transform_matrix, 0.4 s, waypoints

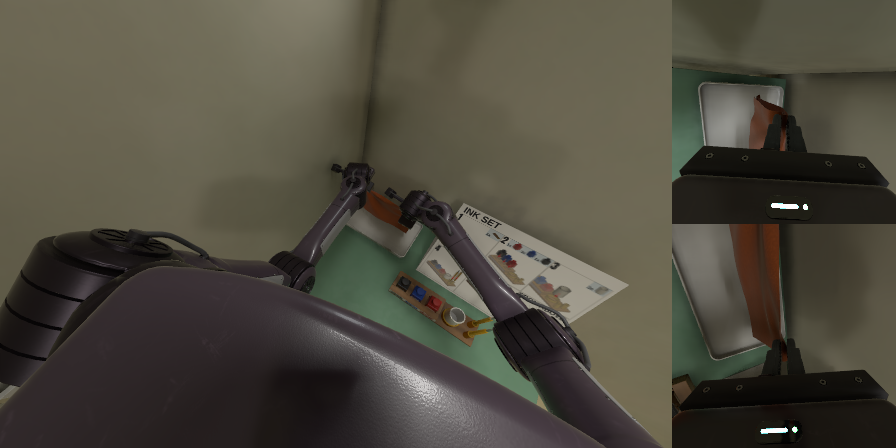R 637 -31 157, 52 -8 -85, 83 -18 52, 8. L 680 176 159, 54 4 -84, 83 -18 52, 8. Base. Camera 119 29 821, 47 22 -85, 42 -91 0
right matrix: 0.191 0.833 0.520 0.637 0.981 -0.177 -0.077 -0.031 0.028 0.525 -0.851 0.157; gripper: 0.008
left matrix: 0.128 0.833 0.538 0.680 0.983 -0.178 0.041 0.176 0.130 0.524 -0.842 0.159; gripper: 0.008
base: 0.000 0.000 0.000

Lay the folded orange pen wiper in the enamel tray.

right matrix: 0.212 0.785 0.582 0.676 0.977 -0.168 -0.129 -0.041 -0.004 0.596 -0.803 0.116; gripper: 0.004
left matrix: 0.126 0.782 0.610 0.722 0.985 -0.170 0.015 0.164 0.115 0.600 -0.792 0.119; gripper: 0.004
